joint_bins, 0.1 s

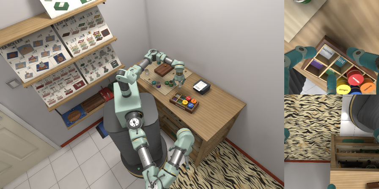R joints 90 85 -67 131 -126 137 87, 298 -399 259, 0 0 -100, 0 100 0, 142, tips 0 -82 147, 71 41 147, -71 41 147. L joints 87 51 -89 106 -126 106 40, 485 268 137, 1 -1 -100, 95 32 1, 58, tips 0 37 146, 32 -18 147, -32 -19 146. Torso joints 351. Base. Camera 134 -742 1306, -1 65 -76, 98 -16 -14

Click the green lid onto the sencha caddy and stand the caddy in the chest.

128 128 128 128 128 128 128 255 128 128 128 128 128 128 128 128 128 128 140 127 131 129 127 119 104 128 128 128 128 128 128 128 128 128 128 128 128 128
